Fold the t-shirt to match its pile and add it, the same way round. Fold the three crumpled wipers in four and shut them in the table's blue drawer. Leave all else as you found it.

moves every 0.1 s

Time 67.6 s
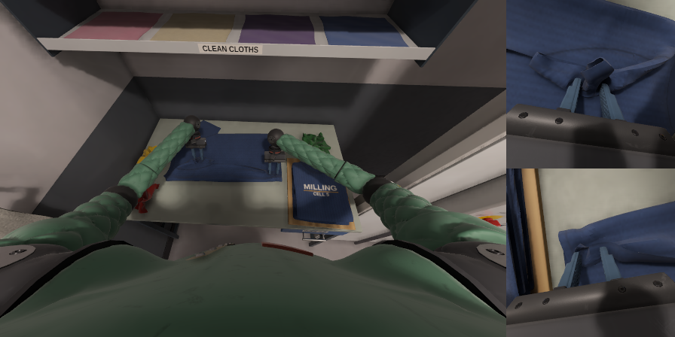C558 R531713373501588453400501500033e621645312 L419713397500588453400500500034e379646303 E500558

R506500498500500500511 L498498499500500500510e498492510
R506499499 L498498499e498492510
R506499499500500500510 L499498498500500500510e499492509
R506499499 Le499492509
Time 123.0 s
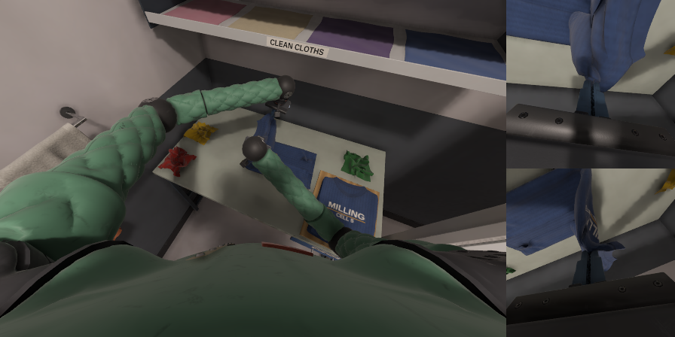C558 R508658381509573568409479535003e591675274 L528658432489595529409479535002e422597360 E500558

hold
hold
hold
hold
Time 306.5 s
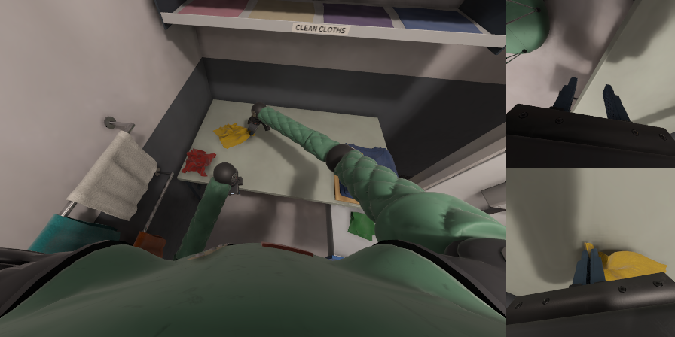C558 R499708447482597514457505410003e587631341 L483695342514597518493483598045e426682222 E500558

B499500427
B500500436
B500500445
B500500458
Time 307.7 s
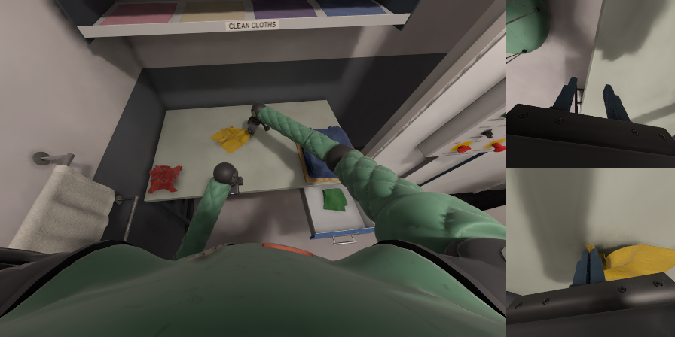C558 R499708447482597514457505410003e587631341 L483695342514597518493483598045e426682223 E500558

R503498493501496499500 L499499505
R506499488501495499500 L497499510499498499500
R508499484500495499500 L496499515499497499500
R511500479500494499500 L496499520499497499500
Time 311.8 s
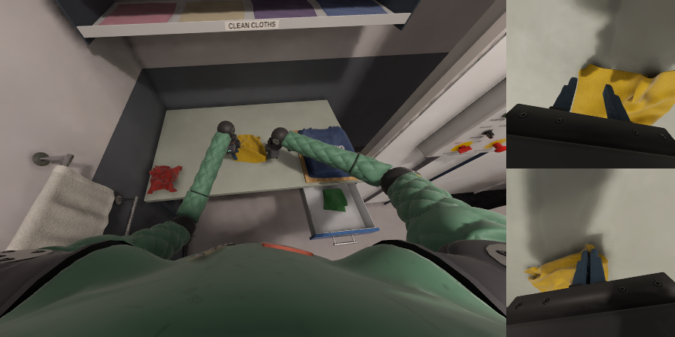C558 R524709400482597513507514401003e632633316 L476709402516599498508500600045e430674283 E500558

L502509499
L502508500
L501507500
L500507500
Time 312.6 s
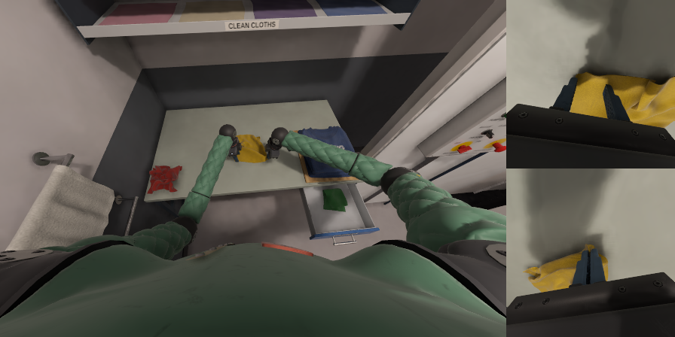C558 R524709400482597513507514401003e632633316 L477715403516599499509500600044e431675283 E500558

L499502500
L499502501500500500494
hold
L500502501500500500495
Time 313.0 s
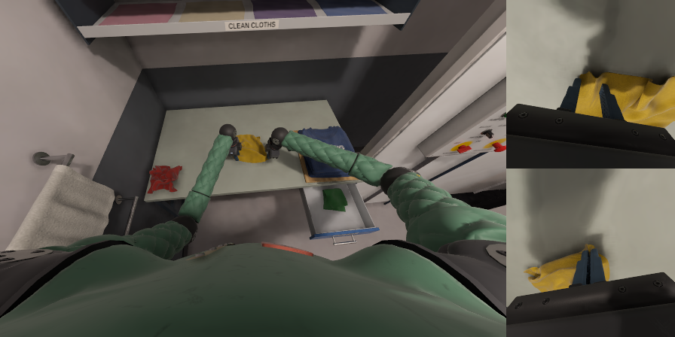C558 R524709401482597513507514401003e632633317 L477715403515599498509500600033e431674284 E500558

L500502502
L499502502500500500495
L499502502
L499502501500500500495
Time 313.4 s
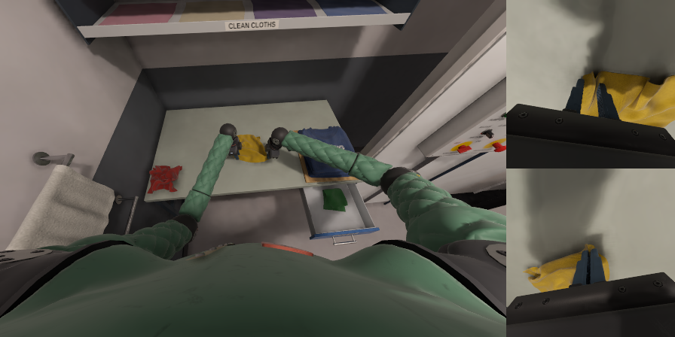C558 R524709401482597513507514401003e632633316 L478715404515599498509501600023e432674285 E500558

L499502501
L499501501501500499495
L499501502
L499501501500500500493
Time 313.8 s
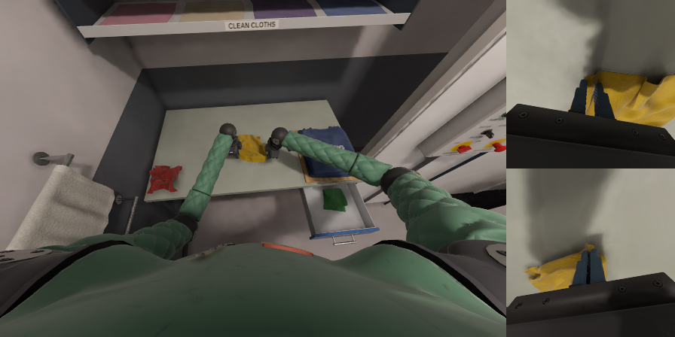C558 R524709401482597513507514401003e632633316 L478715405516599499509500600013e432674285 E500558

L499501501500500500493
L500501501
hold
L499501500500500500495
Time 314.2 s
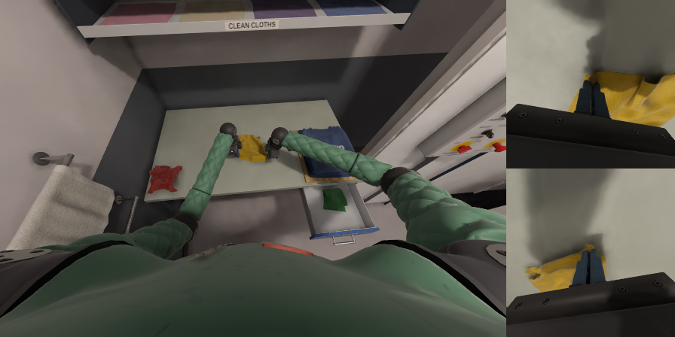C558 R524709400482597513507514401003e632633316 L478715406516599498509500600004e432674286 E500558

L499501499
hold
hold
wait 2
R499496499501499500500 L499497498502499499500
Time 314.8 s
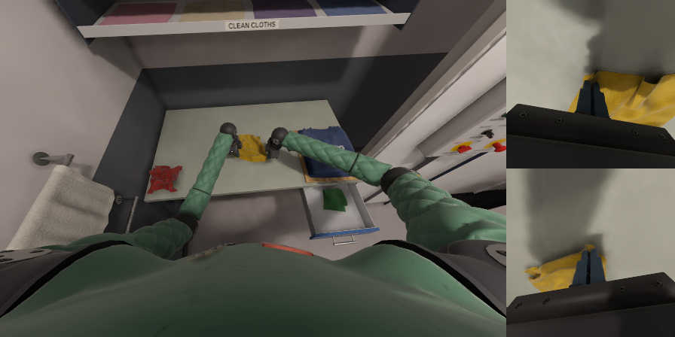C558 R524709400482597513507514401003e632633316 L478715406515599498509500600002e432674286 E500558

R499492498502499499500 L498492496505498499500
R499487497503499499500 L497484494506498500500
R499483496503499499500 L497477493507498500500
R499480496504499499500 L497474493507498499500e500503491
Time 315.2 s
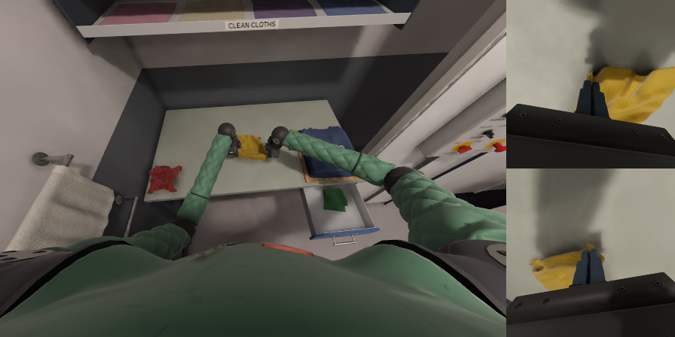C558 R524704399482597516508518402003e634631316 L477709403516598508506491599002e430675281 E500558

R499479496504499500500 L497473492507497499500
R499478496505500500500 L497472492507497500500
R499477496505500500500 L497472490507497500500
R499473495505500500500 L497470489507497500500
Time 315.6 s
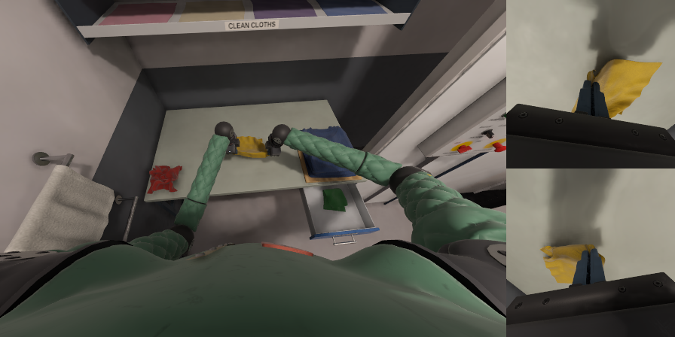C558 R524696398482596523509525403003e637629315 L476697400516597518501481598002e429677275 E500558

R499470494506499500500 L497467488508498500500
R499467492506499501500 L498465486508498500500e500503490
R499465491506499501500 L498463485508497499500
R499464491506500501500 L499463484507497500500
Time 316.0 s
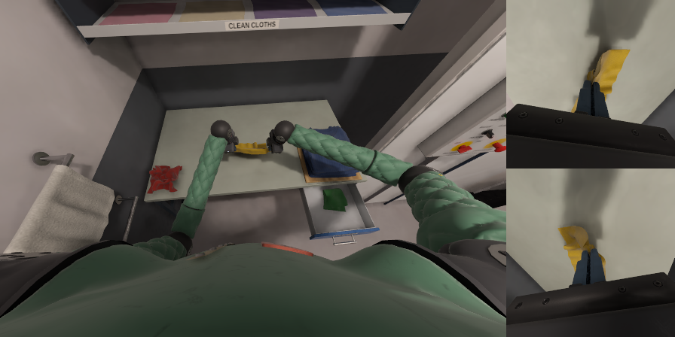C558 R524682395481593531509533406003e642626314 L476683395515594530498470595002e428679269 E500558

R499464491507500500500e509489501 L498462484507497500500
R499466491506500500500 L498463485507497500500
R499467492506499500500 L498465486508497500500
R499469492506499501500 L498469486507498500500e501501496
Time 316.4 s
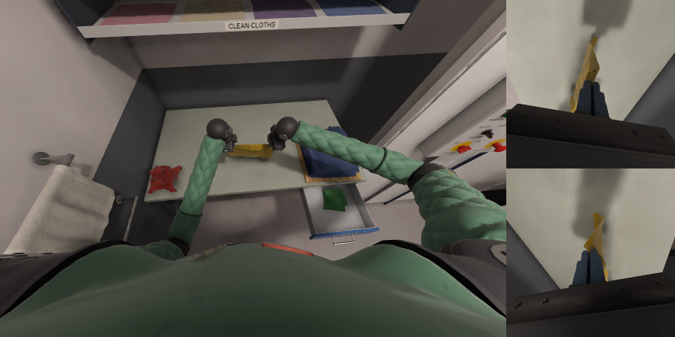C558 R524670392480590538509540409003e647622313 L475670390513591539494461592002e426680265 E500558

R500471492506500501500 L498471487506498500500e502501497
R499474493505500500500 L498474489506498501500e502501498
R499479494505500500500 L499479491506498501500
R499485496504500500500 L499486493505498500500
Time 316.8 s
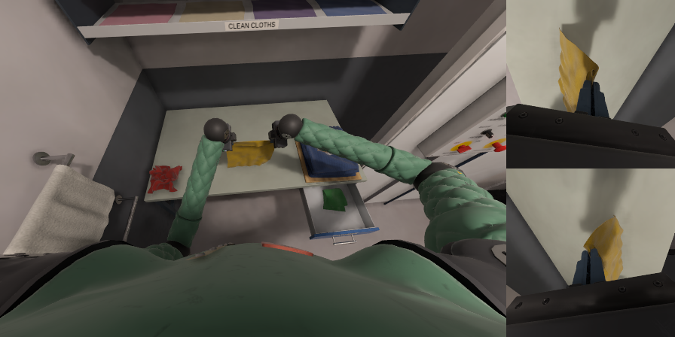C558 R524660390480587545509547412003e649619313 L475660386511588547492454588002e426680263 E500558

R499490497504500500500 L498490495504498500500
R499494499 L498495497503499500500
hold
L499499499
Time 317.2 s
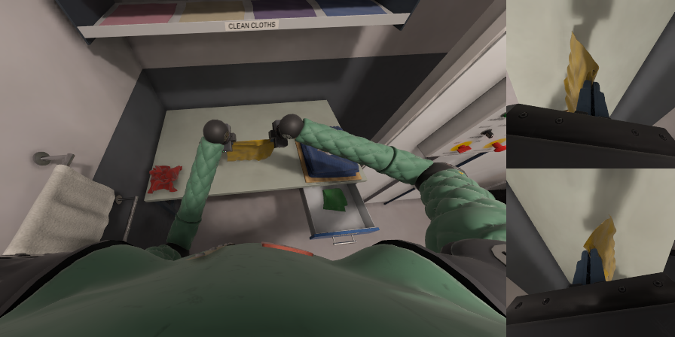C558 R524657390479586547509550414003e650619312 L475657384511585551491450586002e426681261 E500558

hold
R499499498
hold
hold
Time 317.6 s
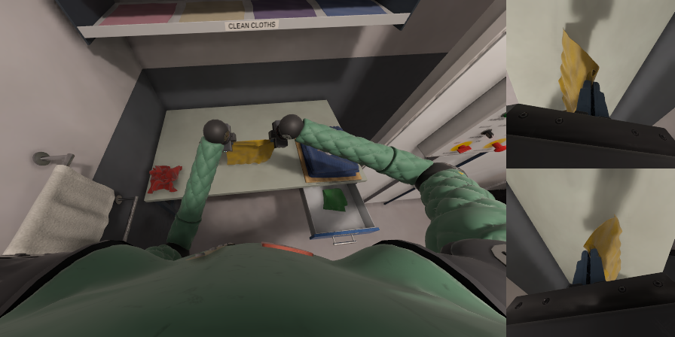C558 R524657389479586547509550414003e650619312 L475657384511586551491450586002e426681261 E500558

hold
hold
hold
hold
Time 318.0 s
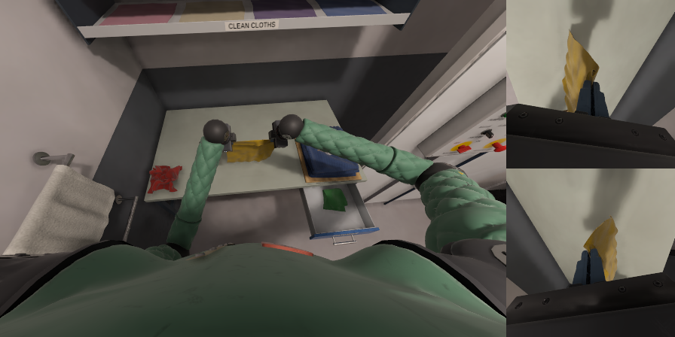C558 R524657389479586547509550414003e650619312 L475657384511586551491450586002e426681261 E500558

hold
hold
hold
hold
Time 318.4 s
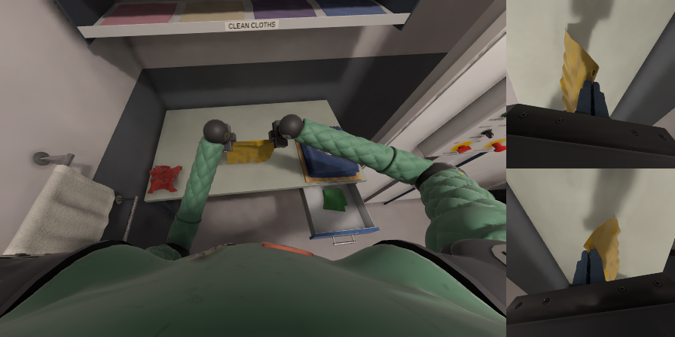C558 R524657389479586547509550414003e650619312 L475657384511586551491450586002e426681261 E500558

hold
hold
hold
hold
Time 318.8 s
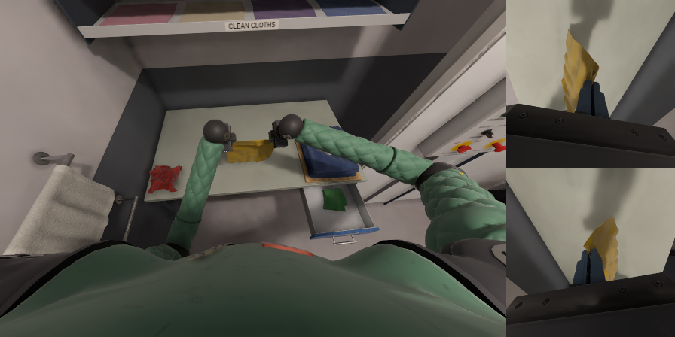C558 R524657389479586547509550414003e650619312 L475657384511586551491450586002e426681261 E500558

hold
hold
hold
hold
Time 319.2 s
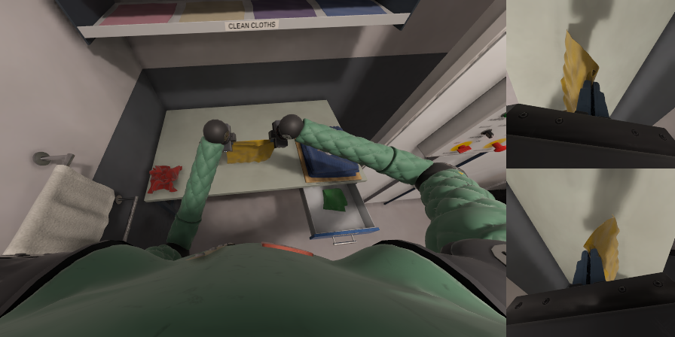C558 R524657389479586547509550414003e650619312 L475657384511586551491450586002e426681261 E500558

hold
hold
R499502500499500500500 L498501500499500500500
R499505501 L498505501
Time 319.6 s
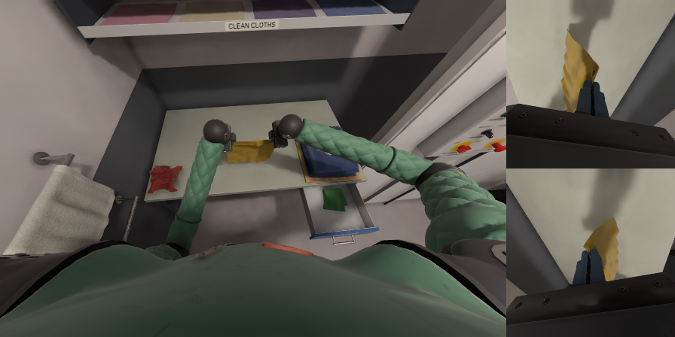C558 R524658390479586547509549413003e650619312 L475658385511586550491451587002e426680261 E500558

R500509503498500500500 L499509502498500500500
R500512504498500500500 L499511503497500500500
R500513505497500499500 L498511505497500500500
R499513506497500499500 L498512507497500500500
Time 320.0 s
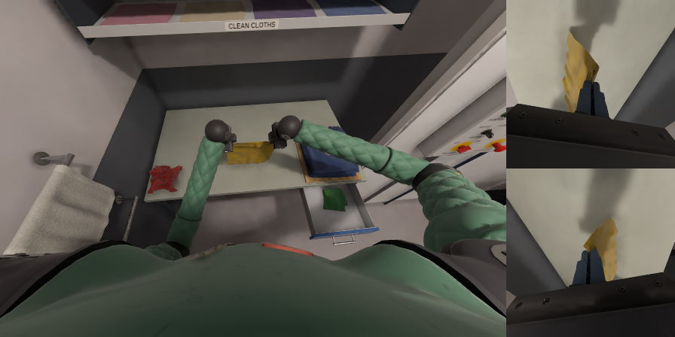C558 R525664392480588543509546411003e649620312 L475663387511588546491454589002e426680262 E500558

R498514509496500499500 L497514509497500499500
R498515511496500500500 L497516511496500499500
R498516514496500500500 L497516513496500499500
R499518515496500499500 L498517515496500500500e507497515
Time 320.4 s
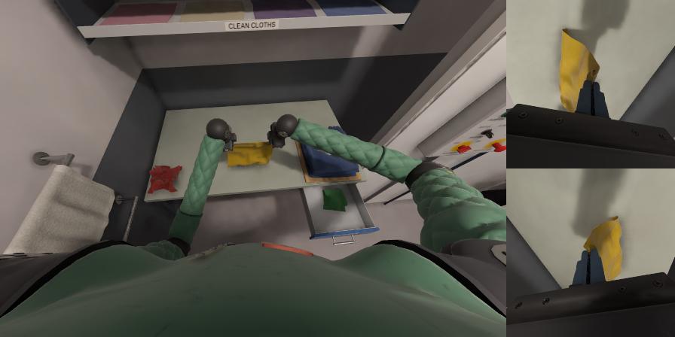C558 R524670396480590539509541409003e646622315 L474669391512590542491459591002e426680265 E500558

R498519517496500499500 L497518517496500500500e508497516
R498519518496500499500 L497519518496500500500
R498519518496500500500 L496519519496499499500
R497518518496500500500 L496519519496499499500
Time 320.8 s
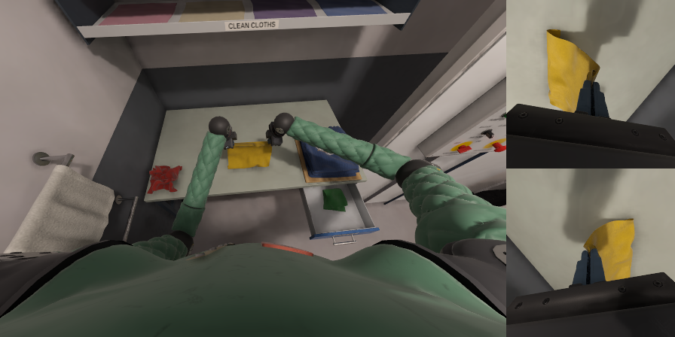C558 R523679404480592533510535407003e640623318 L473678399512592536490465593002e429679270 E500558

R497518518496500499500 L496518518496500500500
R498518518496500499500 L497518518496500500500
R497517517496500499500 L497517517496500500500
R498515517496500499500 L497516516496500500500
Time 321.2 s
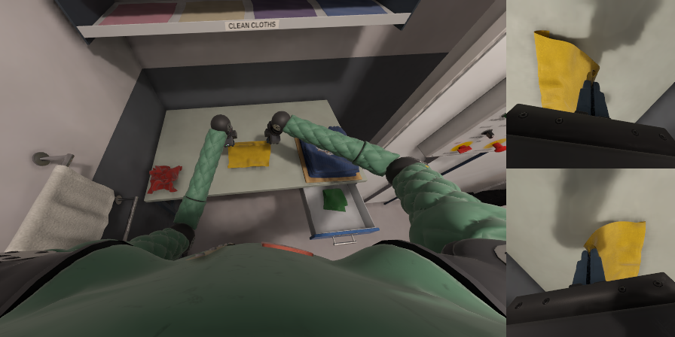C558 R523687412481594527510529405003e634625322 L473686407513595530490471595002e429677276 E500558

R498513515497500499500 L497513515496500500500
R499512514497500499500 L497513514496500499500
R498510511497501500500 L497510511497500499500
R498507509497500500500 L498507509498500500500e507495515
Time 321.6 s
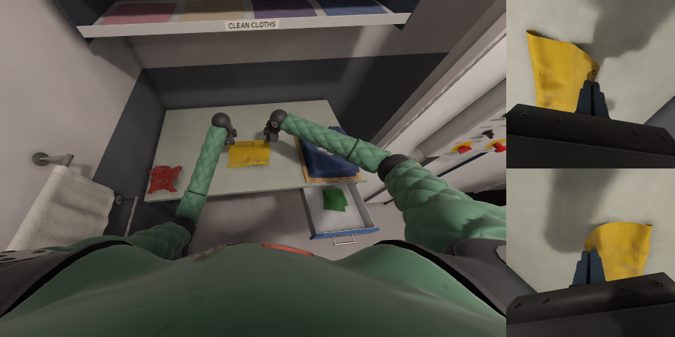C558 R522693418482596522510524403003e629626325 L472692413513596525490477597002e430675282 E500558

R499505506497500499500 L498505506498500500500
R499502503 L499502503498500500500
R499500501499500500500 L498500501
hold
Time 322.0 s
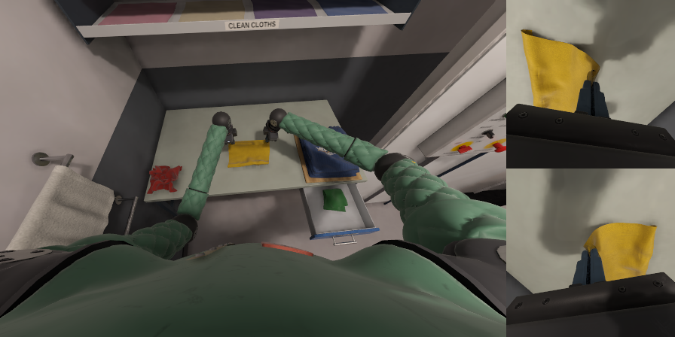C558 R522695420482596519510521403003e627626326 L472694415513597522490479597002e432674284 E500558

hold
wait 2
R500494498501500500500 L499494498501500500500
R500489496503500500500 L499489496503500500500
R500481493505500500500 L499481493504500500500
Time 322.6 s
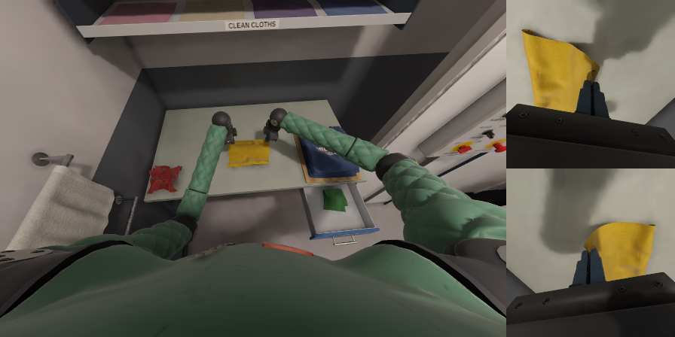C558 R522693419481596521510523403003e628626326 L472692414513596524490477597002e431674283 E500558

R500475491505500500500 L499475491505500501500
R501469490506500500500 L500469490506500501500
R501467490506500500500e511490500 L500467489506500500500
R500466489506500500500 L500466489506500500500
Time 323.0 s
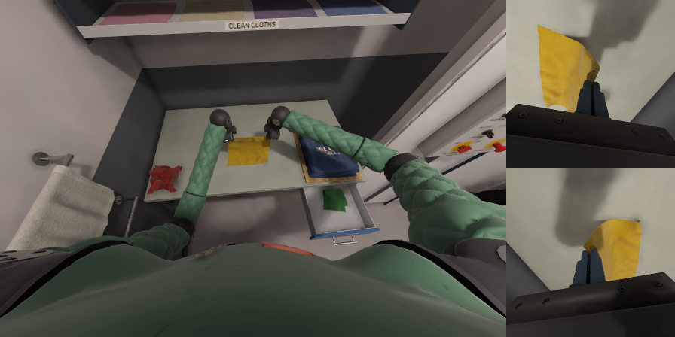C558 R522681416481594529510531405003e634623324 L472681411513594532491469595002e429675281 E500558

R500466490506500500500 L500466490506500501500e501500500
R500468490506500501500 L499469490506500501500
R501472492505500501500 L499473491505500500500
R500479493505500500500 L499479493505500500500
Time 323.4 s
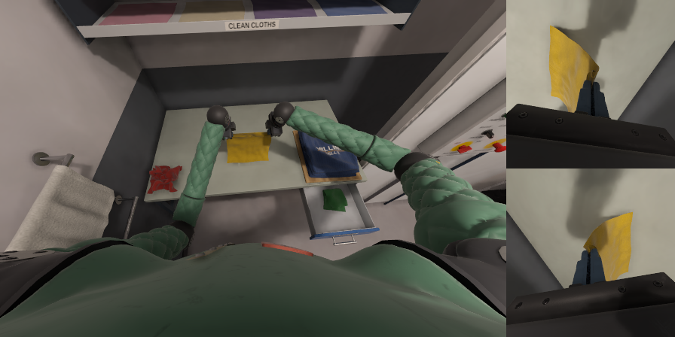C558 R523669412480591536510539408003e639619322 L472668407512591540491461592002e428676279 E500558

R499486495504500500500 L499486495504500501500
R499493497 L499493497
L499497499
hold
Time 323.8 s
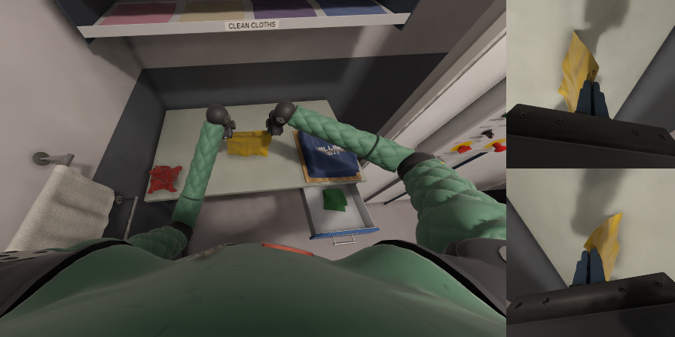C558 R523665412480590540510542410003e640619322 L473665406511590543491458590002e428676279 E500558

hold
hold
hold
hold
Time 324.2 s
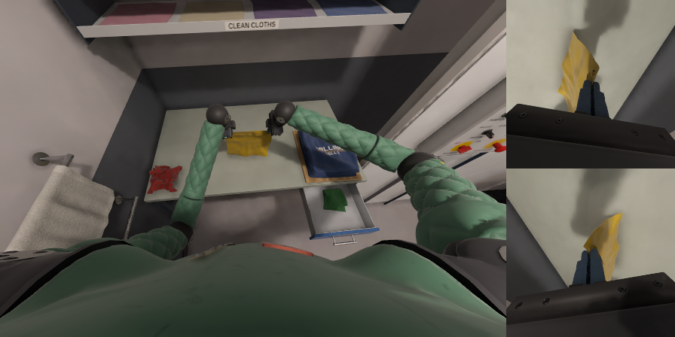C558 R523665411480590539510542410003e640619322 L473665406511590543491458590002e428676279 E500558

hold
hold
hold
hold
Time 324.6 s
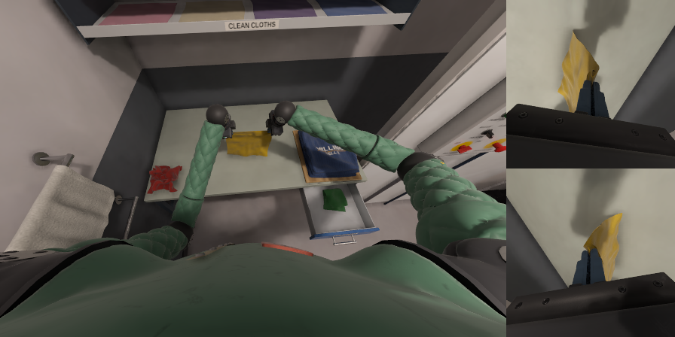C558 R523665411480590539510542410003e640619322 L473665406511590543491458590002e428676279 E500558

hold
hold
hold
hold
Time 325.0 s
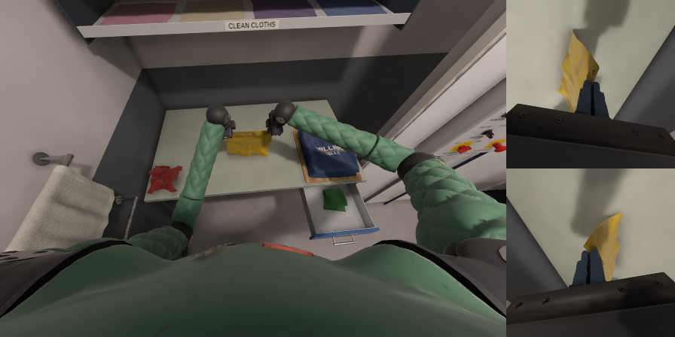C558 R523665411480590539510542410003e640619322 L473665406511590543491458590002e428676279 E500558

hold
R499498502 L498499502
R499499506 L498500505
R498500510 L497501510
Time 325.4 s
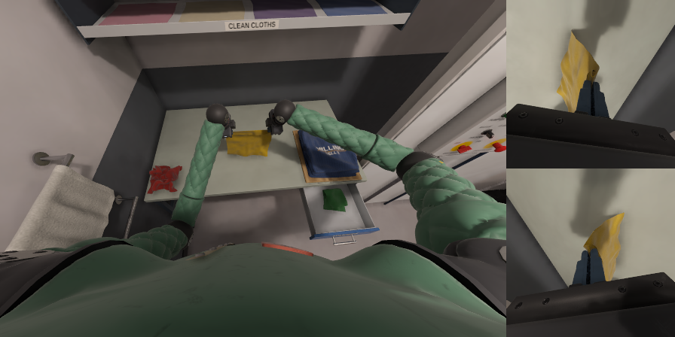C558 R522665413480590539510542410003e640619323 L472665408511590543491458590002e428676280 E500558

R498501514 L497502514499499500500
R498501516499501499500 L497503516
R498502516 L497504516499500500500e506494517
R497504516498500500500 L497505516499500499500
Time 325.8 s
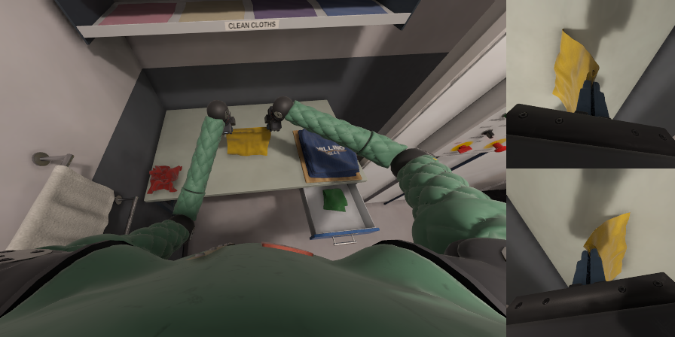C558 R522667420480590538509540409003e636619325 L472667415511590541491460591002e429674284 E500558

R498506515498500500500 L497507515498500499500
R498509515497500500500 L497510515497500500500
R498512514497500499500 L497512516497500500500
R498514515497500499500 L497513517497500500500
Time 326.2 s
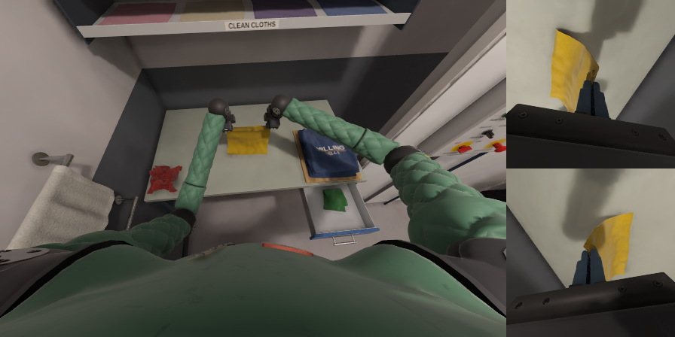C558 R521672427480592534510536407003e632619329 L471672422512592537491464593002e430672290 E500558

R498514515497500499500 L497515516497500500500
R498514514 L497515514497500500500
R498515513498500500500 L497515514498500499500
R498516514497500500500 L498516514498500499500
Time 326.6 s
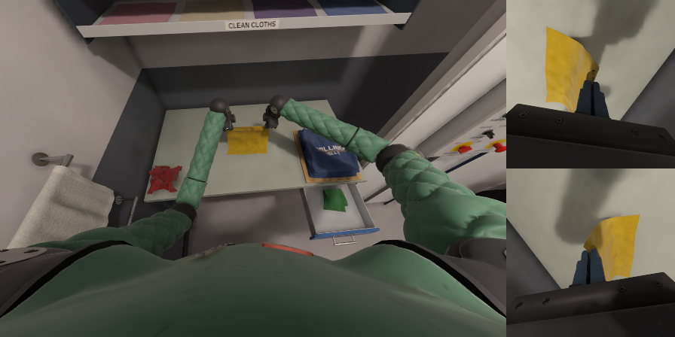C558 R520679433480593530510532406003e626620331 L470679429513593533490468594002e430669294 E500558

R498516515497500499500 L498517514498500500500e508492516
R498517515498500499500 L497517515497500500500
R497518514498500499500 L497518515497499500500
R498518513498500500500 L497518514498499500500
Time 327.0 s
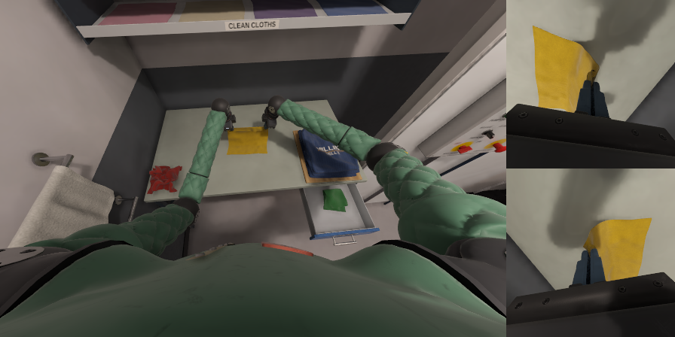C558 R520686439481595527510529405003e619622334 L470686434513595530490472595002e433667299 E500558

R498516512498500500500 L497517512498500500500
R499513510498500499500 L497513510
R499511509498501499500 L498511508498500500500
R499507506 L498507505498500500500
